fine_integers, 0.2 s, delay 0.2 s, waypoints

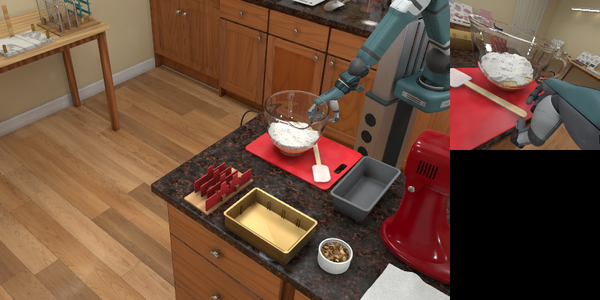R -11 -536 973, 29 -22 -93, -60 -80 0, 22, tips 16 21 106, 17 73 107, 6 43 74. Base. Camera 968 -1634 1915, -66 45 -60, 55 83 1
-1147,-53570,97322,28260,-9335,5308,2154,1641,2146,10629,1654,7283,10741,586,4318,7424,0,0,0

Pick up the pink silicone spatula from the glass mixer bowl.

-2137,-55102,95539,28261,-9323,5323,2094,1642,2170,10666,1618,7292,10741,587,4318,7293,-7,0,2
